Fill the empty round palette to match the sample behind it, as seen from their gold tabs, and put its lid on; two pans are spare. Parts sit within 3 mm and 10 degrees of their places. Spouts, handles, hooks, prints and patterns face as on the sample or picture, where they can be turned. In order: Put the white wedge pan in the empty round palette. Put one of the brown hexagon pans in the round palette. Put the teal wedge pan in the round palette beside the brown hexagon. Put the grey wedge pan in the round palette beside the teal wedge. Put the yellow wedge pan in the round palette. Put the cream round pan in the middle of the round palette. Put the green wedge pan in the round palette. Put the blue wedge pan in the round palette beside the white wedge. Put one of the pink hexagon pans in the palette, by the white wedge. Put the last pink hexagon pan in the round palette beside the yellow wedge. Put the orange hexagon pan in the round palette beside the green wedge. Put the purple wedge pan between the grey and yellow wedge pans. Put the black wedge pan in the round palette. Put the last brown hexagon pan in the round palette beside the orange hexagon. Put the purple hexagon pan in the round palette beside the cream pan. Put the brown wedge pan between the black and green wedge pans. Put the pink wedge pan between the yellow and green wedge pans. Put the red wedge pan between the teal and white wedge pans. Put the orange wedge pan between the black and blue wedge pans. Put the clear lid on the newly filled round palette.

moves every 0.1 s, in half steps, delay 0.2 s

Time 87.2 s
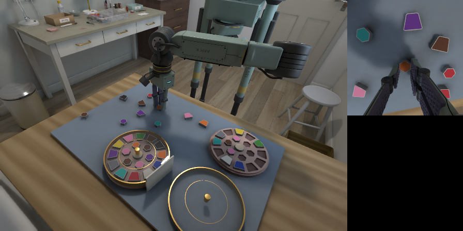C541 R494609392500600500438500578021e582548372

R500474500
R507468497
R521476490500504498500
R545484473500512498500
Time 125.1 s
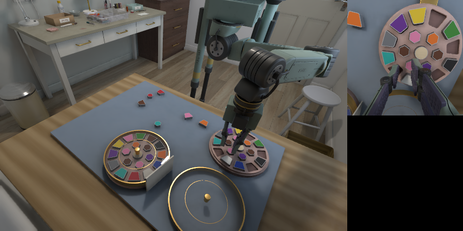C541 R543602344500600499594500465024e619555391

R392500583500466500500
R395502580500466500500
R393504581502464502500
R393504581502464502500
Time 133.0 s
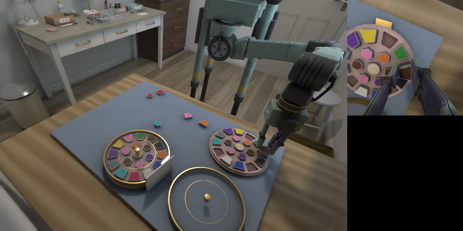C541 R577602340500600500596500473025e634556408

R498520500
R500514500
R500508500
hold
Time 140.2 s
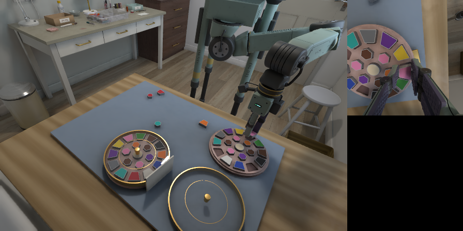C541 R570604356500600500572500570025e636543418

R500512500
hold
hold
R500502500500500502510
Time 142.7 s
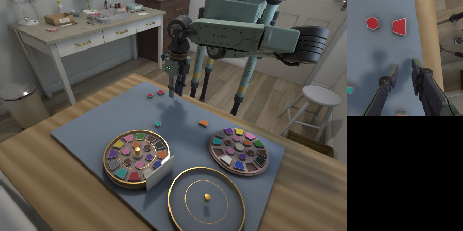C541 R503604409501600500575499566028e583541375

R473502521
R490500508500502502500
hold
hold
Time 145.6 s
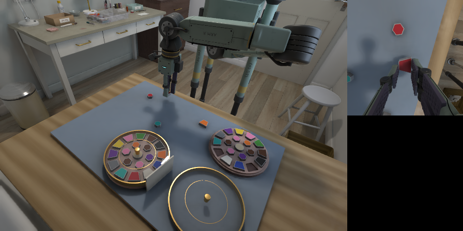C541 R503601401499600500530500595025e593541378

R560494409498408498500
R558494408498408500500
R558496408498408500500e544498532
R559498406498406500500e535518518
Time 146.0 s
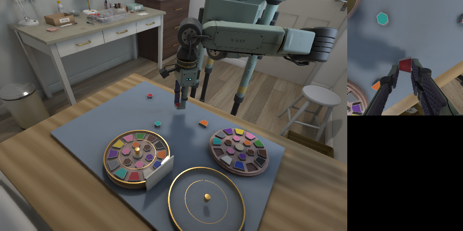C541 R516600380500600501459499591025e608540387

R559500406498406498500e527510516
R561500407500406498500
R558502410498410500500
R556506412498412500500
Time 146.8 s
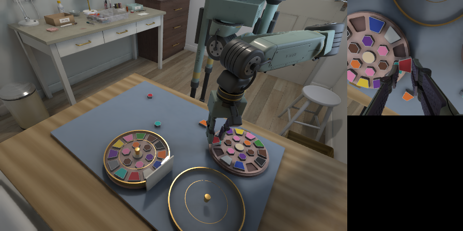C541 R539601344499600501401500488025e615540393

R500502498500498500500
hold
hold
R498508502
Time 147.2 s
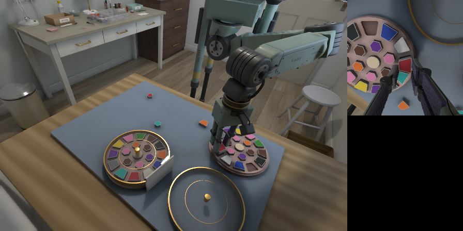C541 R542602340500600500403500475025e615540393

R498518502
R498522500
R498518500
R500510500
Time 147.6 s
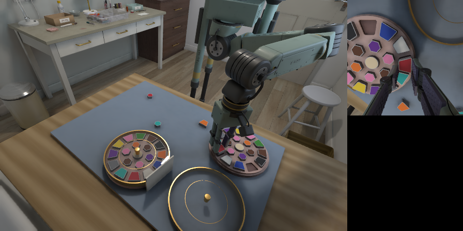C541 R541605340500600500403500475025e615541392

hold
hold
R500502500500500500510
R498502500500500500503
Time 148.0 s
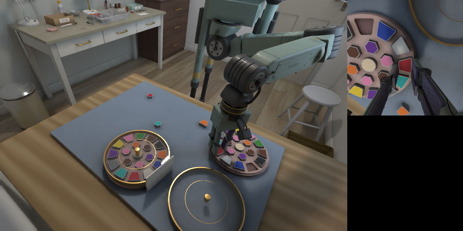C541 R541607340500600500403500475025e615542392

R498494500
R500478500
R500472508500494500500e505498505
R497482522500486500500e513514505
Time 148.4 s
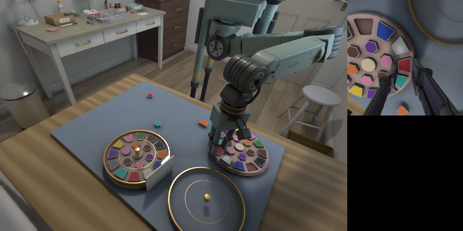C541 R541606340500600500403500475028e615542392

R492492547500470500500e518510512
R487494581500448500500e521490525
R482498603500436500500e525498526
R481504606500432500500e522498523
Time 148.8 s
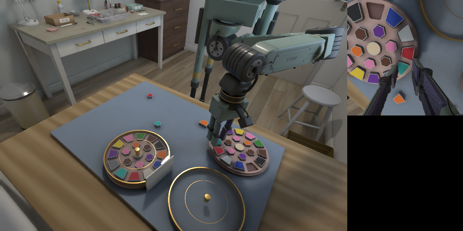C541 R540602351500600500412500453028e619541395

R485514591502440500500e514488521
R489518561502460500500e508496510
R495516532502480500500e506512499
R498508510e503512497
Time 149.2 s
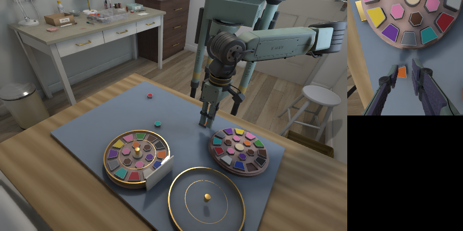C541 R537604369500600499438499422028e622540399

hold
R500500500502500500500
R500500500
R500504500500500500505
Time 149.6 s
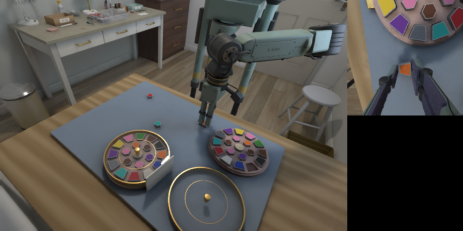C541 R536605371500600500440500420028e622542399

R498514500500502500500
R498520500
R500520500
R502512500
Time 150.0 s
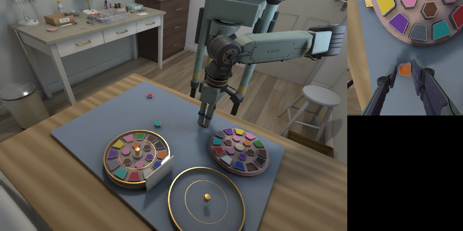C541 R536608371500600500440500420033e622543398

R500506500
hold
hold
hold
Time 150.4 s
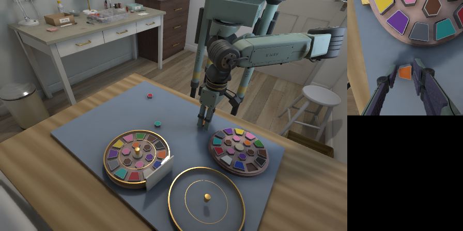C541 R536609371500600500440500420033e622543398

R500500500500500500487
hold
hold
hold
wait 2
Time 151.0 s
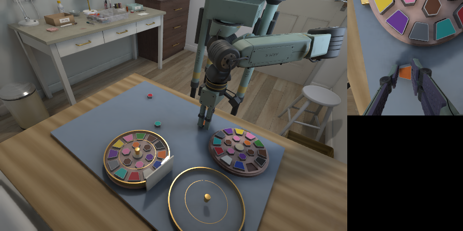C541 R536609371500600500440500420025e622543398

R500500500500500500494
hold
R500490500
R500474500
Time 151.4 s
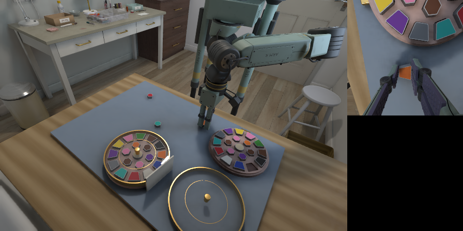C541 R536609371500600500440500420025e622543398

R503464497500498500500
R508466490500494500500
R521472470500482500500
R540476439500466500500
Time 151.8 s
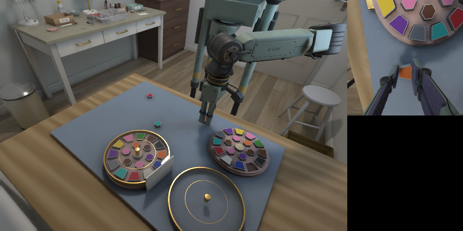C541 R537604370500600500441500420025e622541399

R554482418500452500500
R560492409500446500500e505500505
R564498403498444498500e500502498
R561502405498446498500
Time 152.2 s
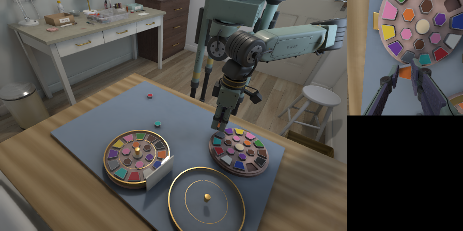C541 R546599356499600501465500406025e624539402

R561504407498446500500
R560510409498446500500
R549514424498456500500
R531516449498472500500
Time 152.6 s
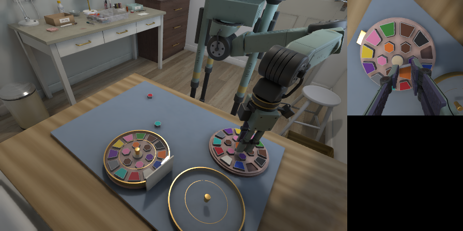C541 R559600335499600501506501400025e623539400

R516512475498486498500
R504506491498494498500
hold
hold
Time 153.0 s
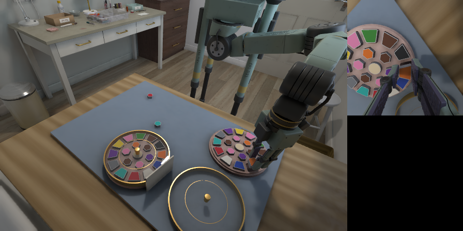C541 R565602326500600501525501403025e621541397

hold
R502508500
R502518500
R500522500
R498520500
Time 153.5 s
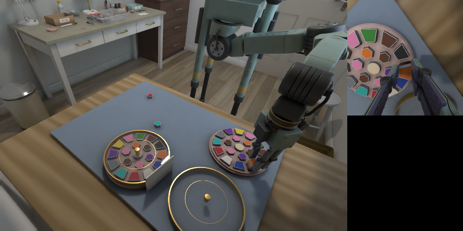C541 R565603326500600500525500403025e620541397

hold
R500504500
hold
hold
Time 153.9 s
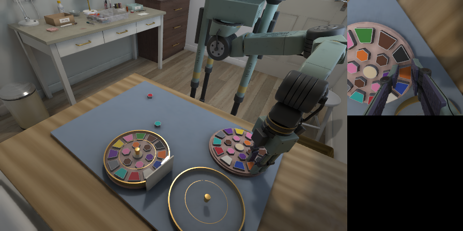C541 R565607326500600500525500403025e621543397

R500502500500500500510
R500502500500500500503
R500494500
R500478500
R493472496
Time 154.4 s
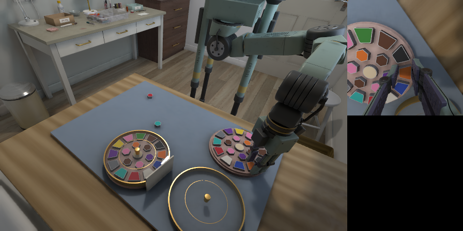C541 R565607326500600500525500403028e621543397

R480480488
R457486470
R431484451
R409482438
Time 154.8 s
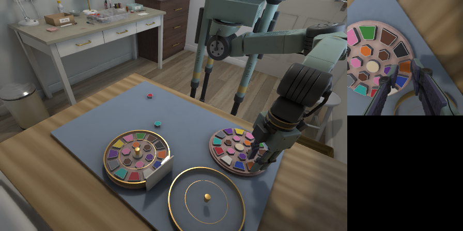C541 R563602325500600500525500403028e619541396

R400484432
R400490432
R404498434
R418504444
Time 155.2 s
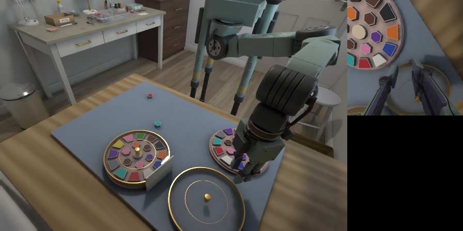C541 R545599312500600501525501403028e602541382

R447508462
R470506479
hold
hold
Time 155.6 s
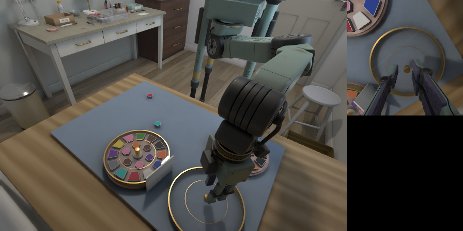C541 R528599301500600501525501403028e581544373

hold
hold
R500516498
R498532498
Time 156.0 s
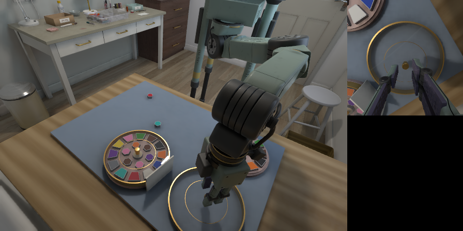C541 R527599300500600500525500403028e580545373

R498536500
R500526500
R502514500
hold
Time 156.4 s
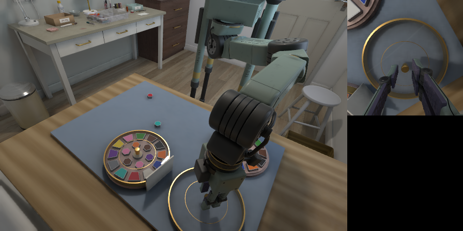C541 R526605300500600500525500403028e581547372

hold
R500500500
R500500500500500500481
hold
hold
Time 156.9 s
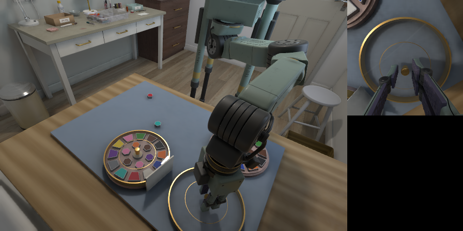C541 R526606300500600500525500403028e581548372

hold
hold
hold
hold
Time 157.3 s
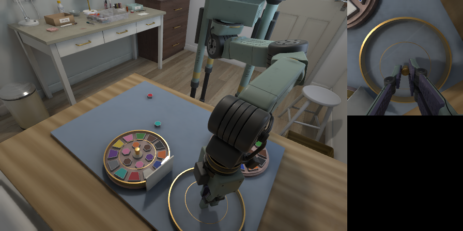C541 R526606300500600500525500403014e581548372

hold
R500496500500500500490
R500480500
R502464500
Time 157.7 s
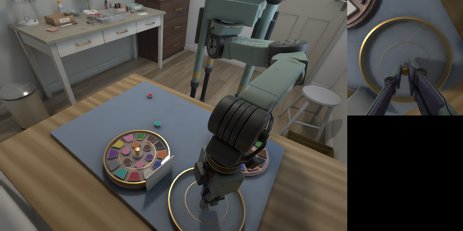C541 R526606300500600500525500403013e581548372

R507462508
R514470521
R533474546e558482525
R552478570
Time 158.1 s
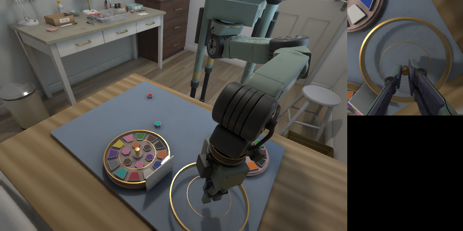C541 R527600301500600500525500403013e581545373

R564486583
R569492590
R568498592
R568502592
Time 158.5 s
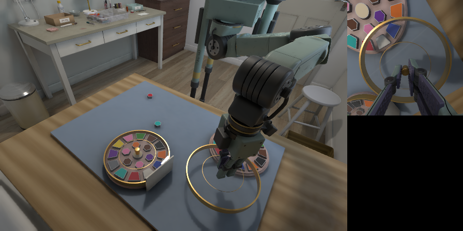C541 R539596316500600499525499403013e598540381

R565506587
R562508583e571500570
R546510561
R527512536
